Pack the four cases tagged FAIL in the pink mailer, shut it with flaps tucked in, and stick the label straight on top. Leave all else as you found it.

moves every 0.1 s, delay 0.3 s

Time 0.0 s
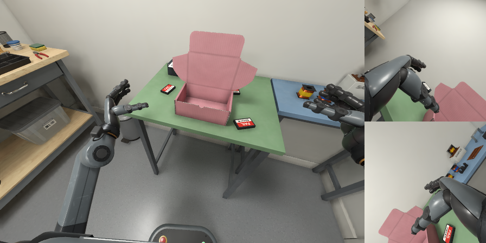C547 R585555318445493583583505556096t517487622i529606624m506607625r482607621e595595185 L457573347574490566566525430096t517513622i529394624m506393625r482393621e424624221 E503547

hold
R500499500 L500499500
R500495500e500495500 L500495500e500495500
R500490500e500490500 L500490500e499490500
R500486500e500485499 L500486500e499484500
R500482500e500481500 L500482500e500481500
R500478500e500479501 L500477500e502479500
R500474500e501479502 L500474500e505480502
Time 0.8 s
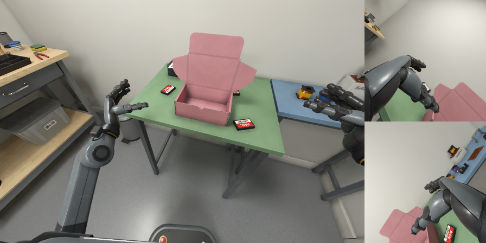C547 R585555318445493583583505556096t517487622i529606624m506607625r482607621e596595185 L457573347574490566566525430096t517513622i529394624m506393625r482393621e425623221 E503547

R500473500e502480503 L500474500e506481502
R499476500e501479501 L500476500e503480501
R499479500e500479500 L500479500e500479500
R500479500e500479499 L500479500e499479500
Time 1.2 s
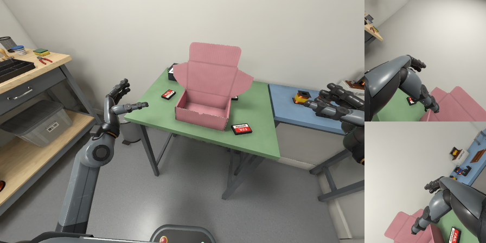C547 R586554318445493583583505556096t517487622i529606624m506607625r482607621e596595186 L457572348574490566566525430096t517513622i529394624m506393625r482393621e426624222 E503547

R500478500e500479500 L500479500e500479500
R500480500e499479499 L500479500e499478499
R500479500e499478499 L500479500e499478499
R500478500e500478500 L500479500e500479500
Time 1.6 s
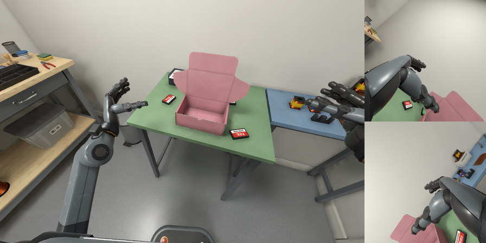C547 R585554318445493583583505556096t517487622i529606624m506607625r482607621e596595186 L457572348574490566566525430096t517513622i529394624m506393625r482393621e427624222 E503547

R500479500e500479500 L500479500e500479500
R500479500e500480500 L500479500e500479500
R500479500e499479499 L500479500e499478499
R500477500e500478500 L500477500e501478500
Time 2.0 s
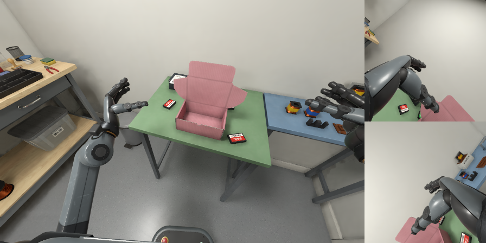C547 R585554318445493583583505556096t517487622i529606624m506607625r482607621e596596186 L457572348574490566566525429096t517513622i529394624m506393625r482393621e426625222 E503547

R500478500e500478500 L500478500e500478500
R500478500e500478500 L500478500e499478500
R500480500e500478499 L500479500e499478499
R500479500e500478499 L500479500e500479500
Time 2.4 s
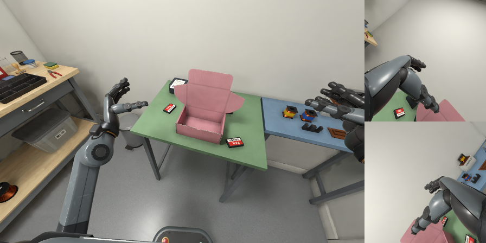C547 R585554318445493583583505556096t517487622i529606624m506607625r482607621e596595186 L457572348574490566566525429096t517513622i529394624m506393625r482393621e427624222 E503547

R500478500e500479500 L500478499e500479500
R500479500e500479500 L500479500e499479499
R500479500e500479500 L500479500e500479500
R500479500e500479500 L500479500e500479500
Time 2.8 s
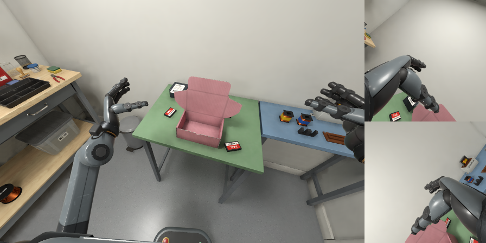C547 R586554318445493583583505556096t517487622i529606624m506607625r482607621e596595186 L457572348574490566566525429096t517513622i529394624m506393625r482393621e426624222 E503547

R500480500e499479499 L500481500e498479499
R500484500e498478497 L500485500e493477497
R499490500e497483496 L500489500e493481497
R499495499e498491498 L499494500e497490499
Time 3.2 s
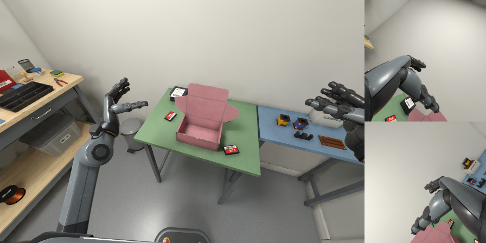C547 R586554318445493583583505556096t517487622i529606624m506607625r482607621e596596186 L457572347574490566566525430096t517513622i529394624m506393625r482393621e426625222 E503547

hold
R501499500
hold
hold
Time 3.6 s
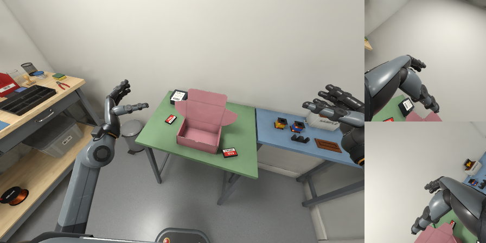C547 R585556318445493583583505556096t517487622i529606624m506607625r482607621e595595185 L457574348574490566566525429096t517513622i529394624m506393625r482393621e424624221 E503547

hold
B503500501
B511500505
B523500510
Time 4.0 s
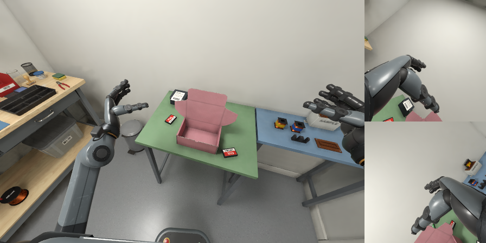C547 R585556318445493583583505556096t517487622i529606624m506607625r482607621e595595185 L457573348574490566566525430096t517513622i529394624m506393625r482393621e424624221 E503547

R500501505 B535501516
B546501520
B554501523
L499501503 B560501524
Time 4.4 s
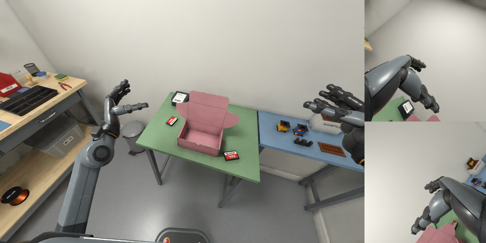C547 R585555318445493583583505556096t517487622i529606624m506607625r482607621e595596187 L457573348574490566566525430096t517513622i529394624m506393625r482393621e424624223 E503547

R499500501 L499500500 B564502528
B566502529
B565502528
B561501525
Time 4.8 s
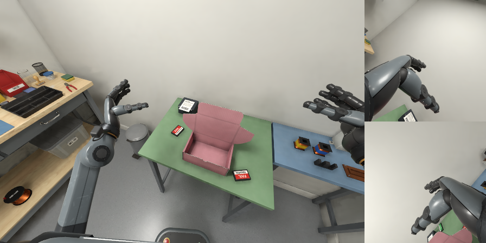C547 R585555318445493583583505556096t517487622i529606623m506607625r482607621e595596185 L456573347574490566566525430096t517513622i529394624m506393625r482393621e424624221 E503547

B556501523
B548501520
B538501517
L500498496 B526501510
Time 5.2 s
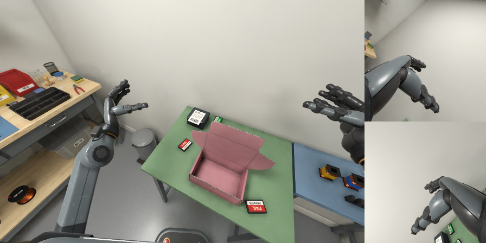C547 R585556318445493583583505556096t517487622i529606623m506607625r482607621e595596181 L456574347574490566566525429096t517513622i529394624m506393625r482393621e424624218 E503547

R500498495 L500498496 B514500504
hold
hold
hold
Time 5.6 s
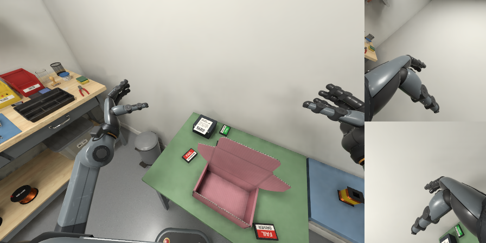C547 R585556318445493583583505556096t517487622i529606623m506607625r482607621e596595184 L457574347574490566566525429096t517513622i529394623m506393625r482393621e424624219 E503547

hold
hold
B500500500 E498501
E482506
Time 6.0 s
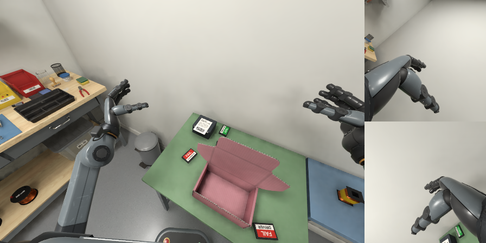C547 R585555318445493583583505556096t517487622i529606623m506607625r482607621e595596186 L457573348574490566566525430096t517513622i529394623m506393625r482393621e424624222 E503547

E452516
E419528
E395536
E388539
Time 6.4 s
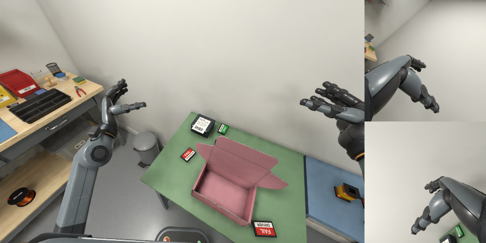C549 R575555327436493577576505564096t517487622i529606624m506607625r482607621e600595197 L444573343566490574574525437096t517513622i529394623m506393625r482393621e426624214 E497549

E401534
E432524
hold
hold
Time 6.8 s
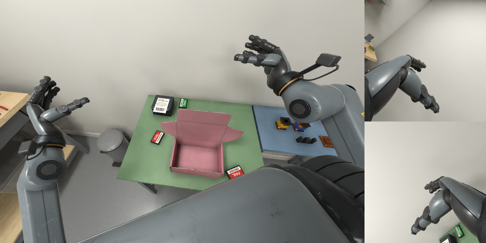C557 R531552352411493545545505589096t517487622i529606624m506607625r482607621e605592241 L404570314532490594592525471096t517513622i529394623m506393625r482393621e438621188 E474557

hold
hold
hold
hold
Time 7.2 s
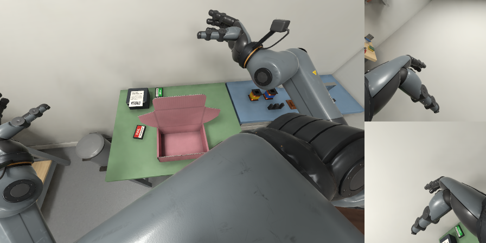C560 R515551356406493534533505594096t517487622i529606624m506607625r482607621e603591255 L394569302520490597595525483096t517513622i529394623m506393625r482393621e444620182 E467560

hold
Rm500497500
Rm500480498r501487501
Rm500453484r503461495
Ri500499500m500445461r505440469
Rm500461456r504450452
Rm500485468r501476454
hold
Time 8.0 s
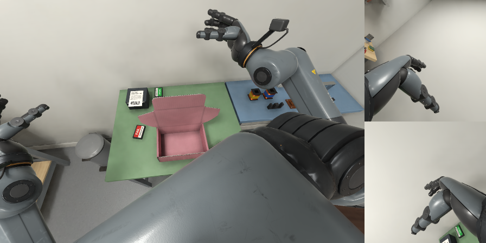C560 R515551356406493534533505594078t517487622i529605624m506559607r486564613e603591255 L394569302520490598595525483096t517513622i529394623m506393625r482393621e444620181 E467560

hold
R508507511495499502500t500501500i500497501
R515515523489498504500t500506502i499490502r500500499
R519522528485499506500t500512502i499491501
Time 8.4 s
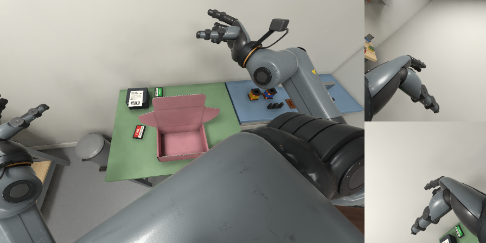C560 R515551356406493534533505594071t517487622i529605624m506544575r487540568e603591255 L394569302520490598595525483096t517513622i529394623m506393625r482393621e444620182 E467560

R520526527483501507500t500507501i499494500
R518526523483502507500t500504500i500498500
R514523518483503507500t500501500i500497500
R512521514483505507500t500507501i499491501m500500498r500500498
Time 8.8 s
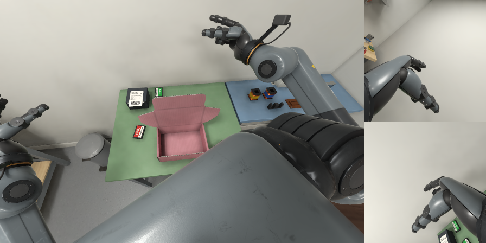C560 R523560366406492534531526591056t517497624i528595625m506544575r487540567e606586258 L394569302520490598595525483096t517513622i529394623m506393625r482393621e444620181 E467560

R511520511483506507500t500501500i500499500m500499500r500500499
R509518508483506506500i500503500r500500501
R506516505483507506500t500498499m500500501r500500501
R505514502483508506500
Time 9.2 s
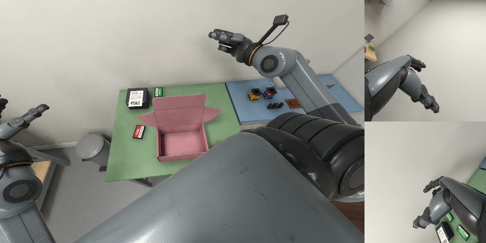C560 R528568373409491540531549582050t517500624i527589625m506544574r487540566e606586261 L394569302520490598595525483096t517513622i529394623m506393625r482393621e444620182 E467560

R503513500484509505500
R502512498484509505500
R501512498483509505500
R501511497483509505500
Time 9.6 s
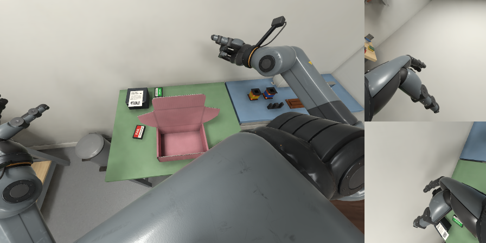C560 R531575375414494551533570563053t517499623i528594625m506544575r487540567e607585262 L394569302520490598595525483096t517513622i529394623m506393625r482393621e444620181 E467560

R500509497484510505500
R500509497484510505500
R499509496484510505500
R499508496484510505500
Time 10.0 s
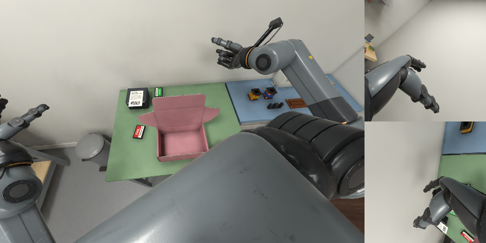C560 R531581374423503564534587536054t517499623i528594625m506544575r487540567e607584266 L394569302520490598595525483096t517513622i529394623m506393625r482393621e444620181 E467560

R499507496484510505500
R498507496485510505500
R498507496485510505500
R497506496484510505500
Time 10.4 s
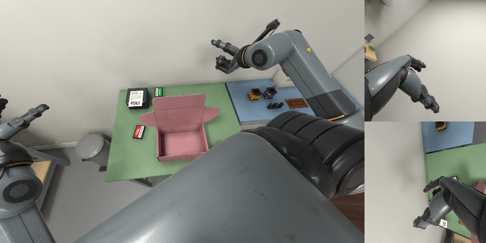C560 R532585373433513573530595510054t517499623i528594625m506544575r487540567e608583272 L394569302520490598595525483096t517513622i529394623m506393625r482393621e444620182 E467560

R497506496484510505500
R498505496485510505500e500490518
R497505496485510505500e499490518
R497505497484510505500e497493519
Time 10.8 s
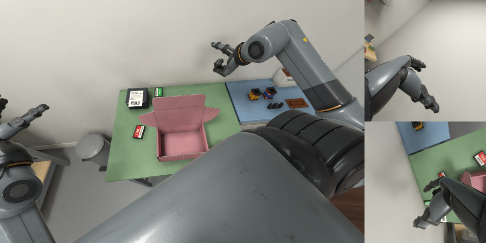C560 R531589371443526578522596484054t517499623i528594625m506544575r487540567e607581280 L394569302520490598595525483096t517513622i529394623m506393625r482393621e444620182 E467560

R497504498484510505500
R498505498485510505500
R497505498485510505500
R497504499485510505500
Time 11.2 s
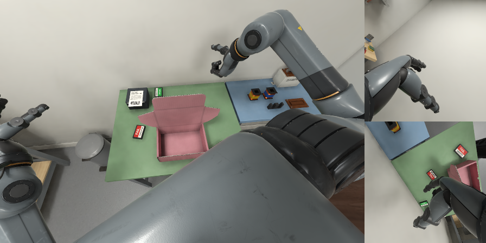C560 R530591370452540578510591459054t517499623i528594625m506544575r487540567e606578287 L394569302520490598595525483096t517513622i529394623m506393625r482393621e444620182 E467560

R497503500484510505500
R497504500484510505500
R498504500485510505500
R498503500485510505500
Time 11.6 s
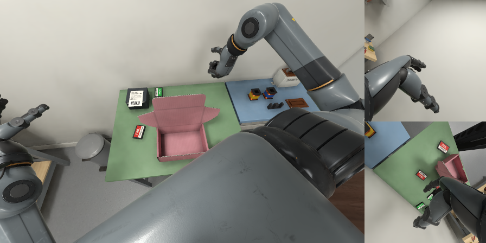C560 R529594369460555574496579439054t517499623i528594625m506544575r487540567e604576294 L394569302520490598595525483096t517513622i529394623m506393625r482393621e444620182 E467560

R497503500485510505500
R497504501485511505500
R498504502485511505500
R498503502485510506500
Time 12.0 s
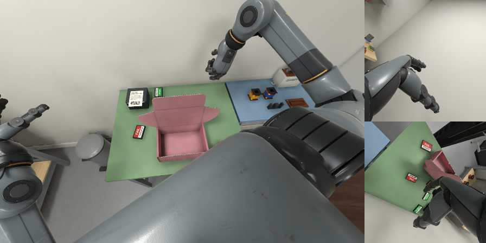C560 R528595369466567566482565426054t517499623i528594625m506544575r487540567e602575300 L394569302520490598595525483096t517513622i529394623m506393625r482393621e444620181 E467560

R497503502485510506500
R497503502485510505500
R498503502485510505500
R498503502485510505500
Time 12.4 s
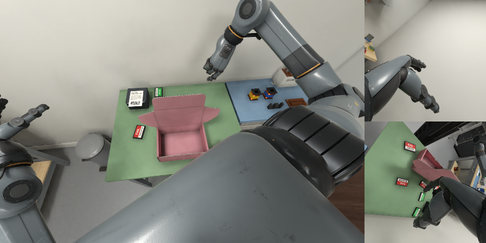C560 R527598369470579553463541417054t517499623i528594625m506544575r487540567e599576304 L394569302520490598595525483096t517513622i529394623m506393625r482393621e444620181 E467560

R498503502485511506500
R498503503486511506500
R498503503487509505500
R499502502492505503500
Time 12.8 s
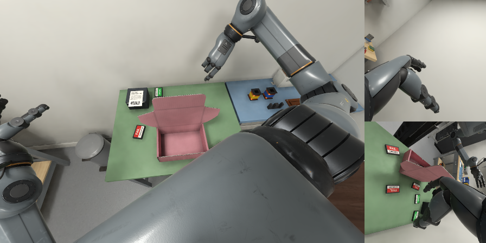C560 R526599369470587538448519417054t517499623i528594625m506544575r487540567e596577307 L394569302520490598595525483096t517513622i529394623m506393625r482393621e444620181 E467560

R499501500497502501500
hold
hold
R500511497499505501500t500497500i500503500
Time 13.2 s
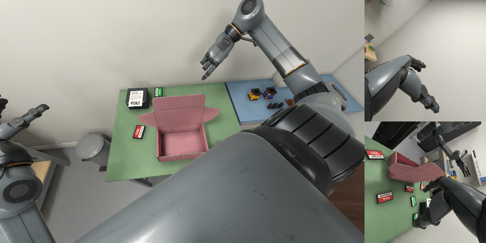C560 R526600370469590529440505420054t517499623i528594625m506544575r487540567e594579308 L394569302520490598595525483096t517513622i529394623m506393625r482393621e444620181 E467560

R499524495498511502500t500492500i501508500e503517483
R499538493498515502500t500491499i501509499e504523476
R498547493498517502500e503524473
R496551495497517502500
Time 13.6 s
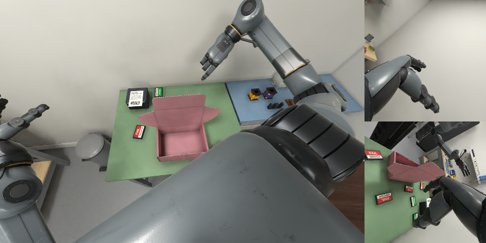C560 R526604369470590530436504423057t517497623i528596625m506544575r487540567e595582305 L394569302520490598595525483096t517513622i529394623m506393625r482393621e444620181 E467560

R495552496497517502500
R495551496498518502500
R496551495498518501500
R497550494497517500500
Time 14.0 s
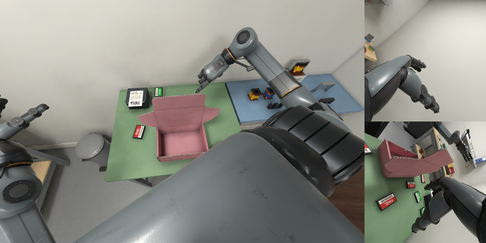C560 R524623367475591533419499441068t517489622i529604624m506544575r487540567e595592294 L394569302520490597595525483096t517513622i529394623m506393625r482393621e444620182 E467560

R497549493497517500500e492519477
R498544493498514501500
R499534495499510501500
R500519497499505500500
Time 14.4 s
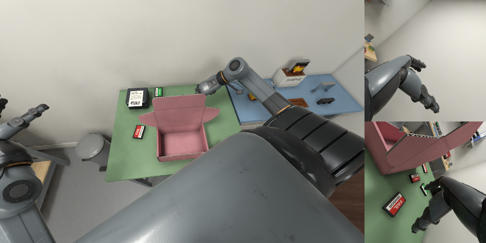C560 R522647365484592535405495468068t517489622i529604624m506544575r487540567e593600284 L394569302520490598595525483096t517513622i529394623m506393625r482393621e444620182 E467560

R500507499
hold
hold
hold
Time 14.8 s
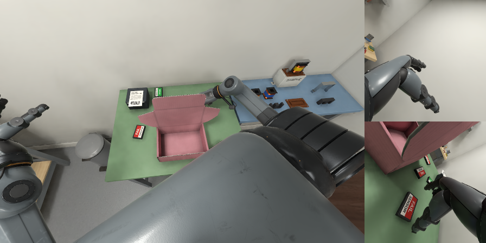C560 R522657363486593534403494477068t517489622i529604624m506544575r487540567e591603280 L394569302520490598595525483096t517513622i529394623m506393625r482393621e444620182 E467560

hold
R500499500
hold
R500499500
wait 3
R500511500
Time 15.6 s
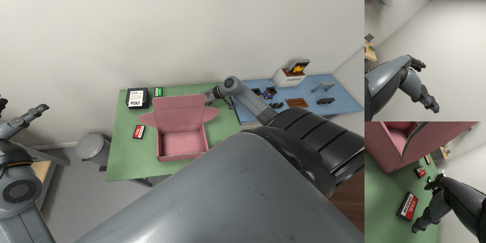C560 R522657363486593535403494477068t517489622i529604624m506544575r487540567e591603280 L394569302520490598595525483096t517513622i529394623m506393625r482393621e444620182 E467560

R500521501
R500523501
R500519500
R501516500
R500514499
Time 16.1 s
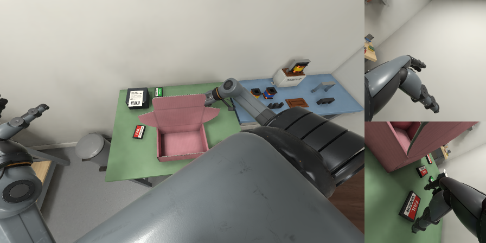C560 R522663364486593535403494477068t517489622i529604624m506544575r487540567e589605280 L394569302520490598595525483096t517513622i529394623m506393625r482393621e444620182 E467560

R500509499
hold
hold
hold
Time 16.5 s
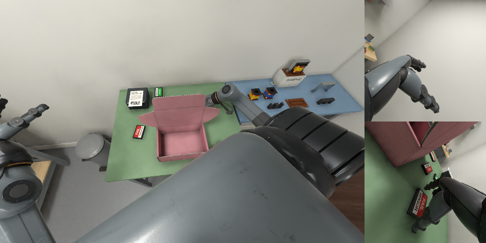C560 R522669363486593534403494477068t517489622i529604624m506544575r487540567e587606280 L394569302520490598595525483096t517513622i529394623m506393625r482393621e444620182 E467560

R500500500t500510501i499495501
R500501500t500516501i499489501
Rt500515501i499488501
R500501500t500510500i499490500
Rt500503500i500499500
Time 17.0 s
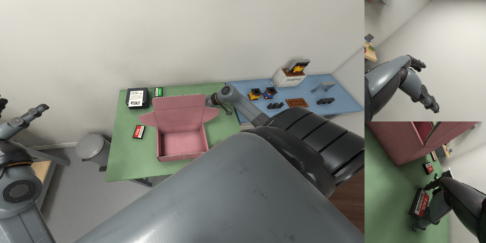C560 R522669364486593535403494477056t517498624i528598625m506544575r487540567e587606280 L394569302520490598595525483096t517513622i529394623m506393625r482393621e444620182 E467560

Rt501508501i500495501m500500498r500500498
R500500500t501513501i499489502m500500497r500500497
Rt501514500i499487501m500500497r500500497
Ri499486501m500500497r500500497
Rm500500497r500500497
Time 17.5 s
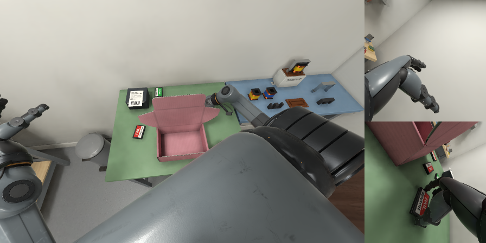C560 R522670364486593535403494477049t517504624i528595625m506544573r487540565e587606280 L394569302520490598595525483096t517513622i529394623m506393625r482393621e444620182 E467560

R500501500m500500497r500500497
Ri499487501m500500497r500500497
hold
Rt502513500m500500497r500501497
hold
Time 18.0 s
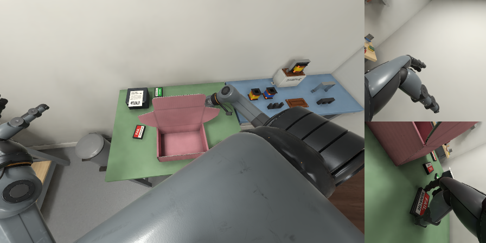C560 R522670364486593535403494477049t516504623i528594625m506544569r487540561e587607280 L394569302520490598595525483096t517513622i529394623m506393625r482393621e444620182 E467560

Rm500500497
R504494499r500501499
R511483498
R522475495498500501500m500501499r500501499
R536474489497500502500e517487484
